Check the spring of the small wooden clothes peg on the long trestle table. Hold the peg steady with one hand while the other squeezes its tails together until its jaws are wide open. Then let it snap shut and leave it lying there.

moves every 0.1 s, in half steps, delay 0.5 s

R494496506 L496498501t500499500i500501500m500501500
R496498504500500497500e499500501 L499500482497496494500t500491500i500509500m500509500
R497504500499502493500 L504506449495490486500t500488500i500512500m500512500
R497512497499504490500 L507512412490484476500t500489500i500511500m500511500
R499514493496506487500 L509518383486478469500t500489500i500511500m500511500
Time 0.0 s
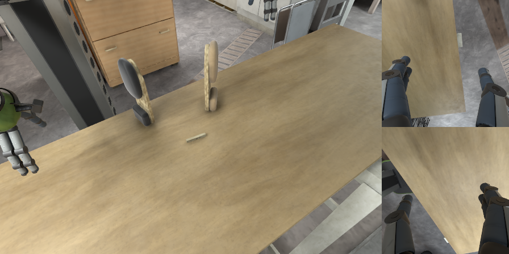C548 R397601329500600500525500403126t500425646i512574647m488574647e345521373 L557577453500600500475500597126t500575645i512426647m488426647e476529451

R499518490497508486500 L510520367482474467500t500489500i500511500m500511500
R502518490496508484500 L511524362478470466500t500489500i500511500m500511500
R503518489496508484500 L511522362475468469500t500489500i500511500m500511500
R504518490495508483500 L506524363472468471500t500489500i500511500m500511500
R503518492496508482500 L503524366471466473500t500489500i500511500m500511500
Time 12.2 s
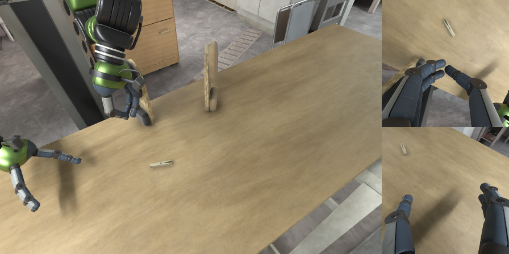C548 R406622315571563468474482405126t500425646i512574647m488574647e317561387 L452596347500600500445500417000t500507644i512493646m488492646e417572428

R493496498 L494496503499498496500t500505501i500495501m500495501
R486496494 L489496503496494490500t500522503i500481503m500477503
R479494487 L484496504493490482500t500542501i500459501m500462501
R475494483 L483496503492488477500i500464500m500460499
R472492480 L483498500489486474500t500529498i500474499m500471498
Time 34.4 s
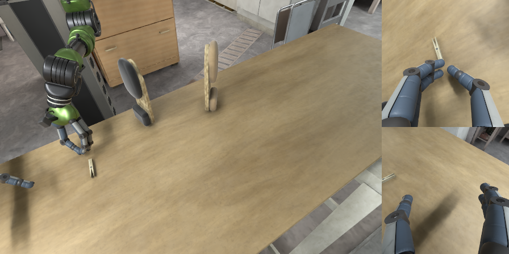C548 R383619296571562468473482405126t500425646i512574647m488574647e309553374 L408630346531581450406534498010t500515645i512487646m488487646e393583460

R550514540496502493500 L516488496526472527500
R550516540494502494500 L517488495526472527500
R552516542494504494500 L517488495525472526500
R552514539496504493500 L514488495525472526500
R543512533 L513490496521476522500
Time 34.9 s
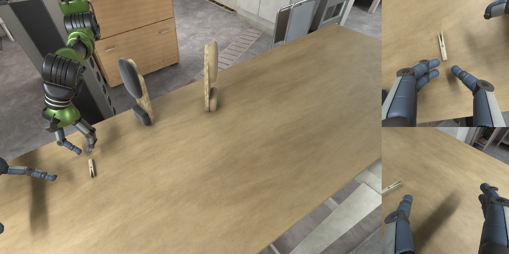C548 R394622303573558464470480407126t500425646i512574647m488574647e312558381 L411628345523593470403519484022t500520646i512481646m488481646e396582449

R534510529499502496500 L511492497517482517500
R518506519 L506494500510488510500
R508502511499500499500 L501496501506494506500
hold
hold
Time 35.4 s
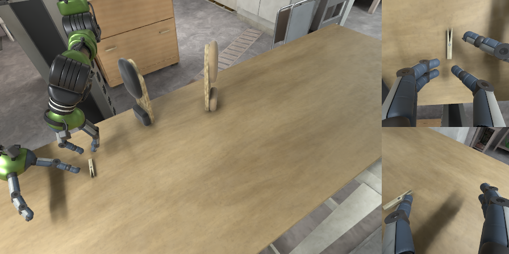C548 R405626311575554461467479408126t500425646i512574647m488574647e316561386 L414627344508599492406504466022t500520646i512481646m488481646e400578437

hold
hold
hold
R496500504
R494504506
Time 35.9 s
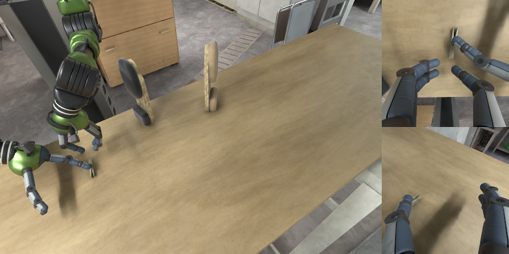C548 R410628314575552460466479408126t500425646i512574647m488574647e318561388 L416626344500600500409500458022t500520646i512481646m488481646e403577433

R494508508
R496510507
R497510506
R497508503
R499508501
R499506501
R497506503
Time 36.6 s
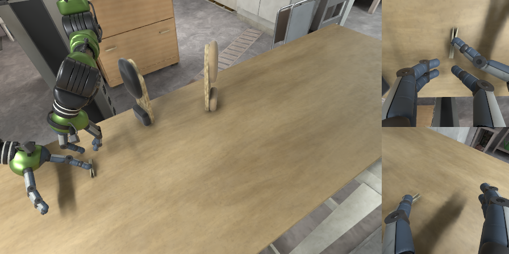C548 R409629315575552460466479408126t500425646i512574647m488574647e318562388 L416626344500600500409500458022t500520646i512481646m488481646e403577433

R497496503
hold
hold
hold
hold
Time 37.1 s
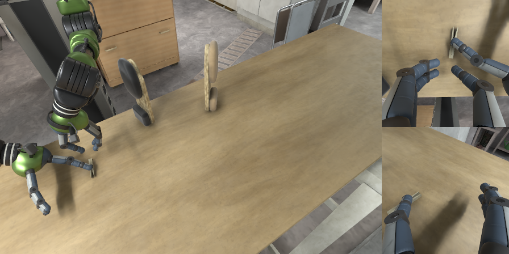C548 R410630315576552460466479408126t500425645i512574647m488574647e318560387 L416626344500600500409500458022t500520646i512481646m488481646e403577433

R497498503
hold
R496500501
R496502501
R496504501
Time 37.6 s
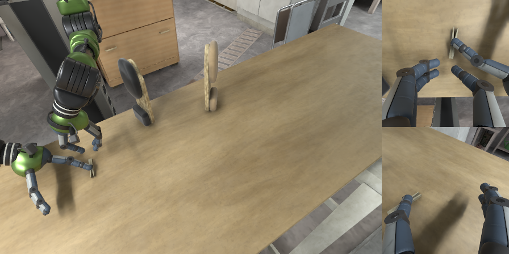C548 R409630315576552460466479408126t500425645i512574647m488574647e318561387 L416626344500600500409500458022t500520646i512481646m488481646e403577433

R493504501
R490504498
R486504497
R483504497
R482502495
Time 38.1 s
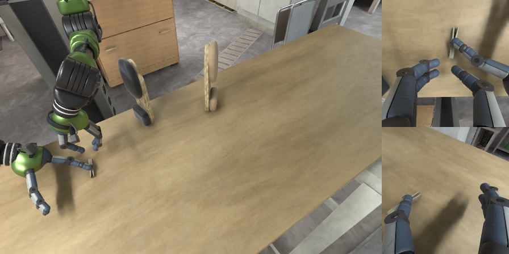C548 R409630315576552460466479408126t500425645i512574647m488574647e318561387 L416626344500600500409500458022t500520646i512481646m488481646e403577433

R482502495
R482502495
R480498497t500502501
R479492495
R479482495
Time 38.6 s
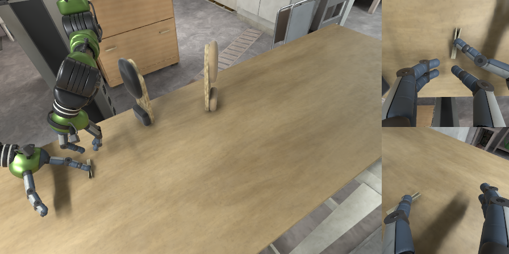C548 R408630314576552460466480408126t500424645i512574647m488574647e318560386 L416626344500600500409500458022t500520646i512481646m488481646e403577433

R483478494
R490480498
Rt500499500
R497496503
hold
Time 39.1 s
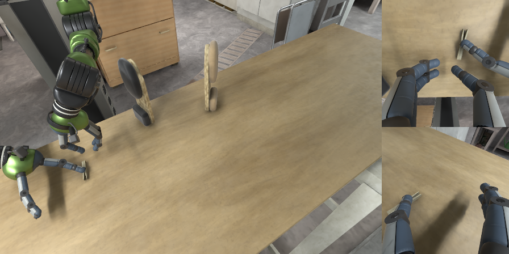C548 R404630313576552460466479408126t500425646i512574647m488574647e316562387 L416626344500600500409500458022t500520646i512481646m488481646e403577433

hold
hold
R490494487 L497504491500502500500t500503500i500496500m500496500
R483488471 L497512480t500504500
R474484453 L496520467500504500500
R470484443 L496524462500506500500
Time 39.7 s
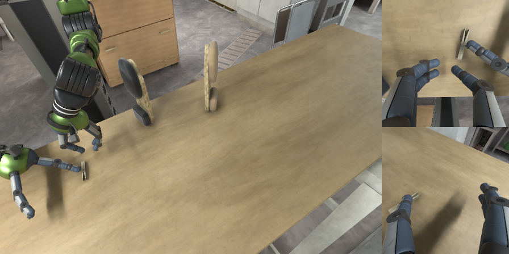C548 R403628312575552460466479408126t500425646i512574647m488574647e314564388 L416626344500600500409500458022t500520646i512481646m488481646e403577433

R470484446 L496522465499506499500
R475484457 L495516472
R483488477 L496508484499502499500
R492492491 L497502494
hold
hold
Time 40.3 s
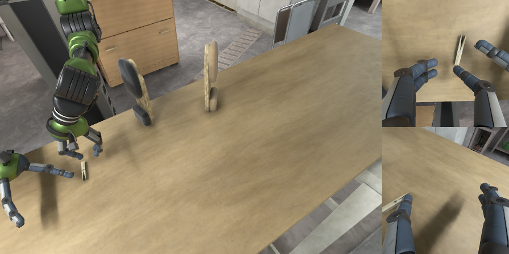C548 R399626305576552460466479408126t500425646i512574647m488574647e314559382 L415629339500600500408500460030t500524646i512477646m488477646e404575428

hold
hold
L500504500
L501508501
L500510503
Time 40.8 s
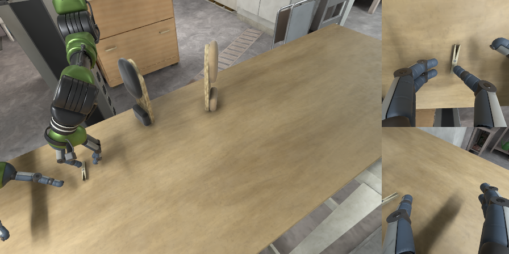C548 R396624299576552460466479408126t500425646i512574647m488574647e315553376 L415631335500600500408500462030t500524646i512477646m488477646e405573425

L500510503
L499508501
L499508501
L499506501
L497508503
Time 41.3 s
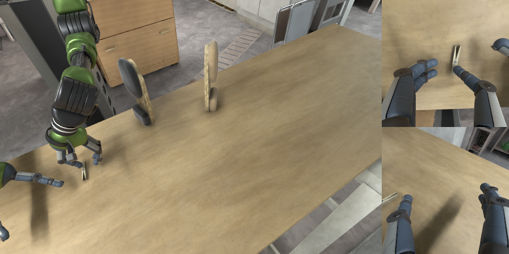C548 R396624299576552460466479408126t500425646i512574647m488574647e315553376 L415632335500600500408500462030t500524646i512477646m488477646e405573425

L500498503
hold
hold
L499498501t500501500
hold
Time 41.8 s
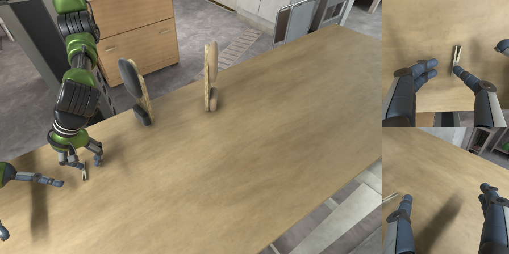C548 R396624299576552460466479408126t500425646i512574647m488574647e315553376 L415634335500600500408500462029t500523645i512477646m488477646e405573425

hold
hold
hold
hold
L496500501
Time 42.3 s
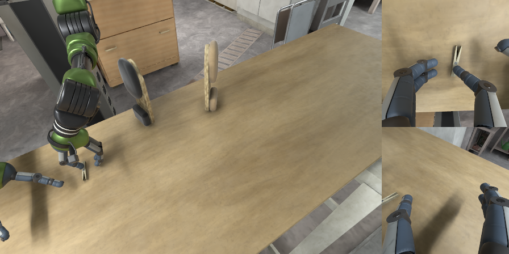C548 R396624299576552460466479408126t500425646i512574647m488574647e315553375 L415634335500600500408500462030t500524645i512477646m488477646e405573425

L492500500
L487502498
L486500497
hold
L494498500
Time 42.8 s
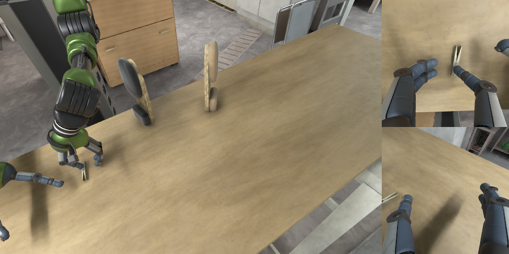C548 R396624299576552460466479408126t500425646i512574647m488574647e315553376 L415634335500600500408500462030t500524645i512477646m488477646e405573425

hold
hold
hold
L500494503
L501490504
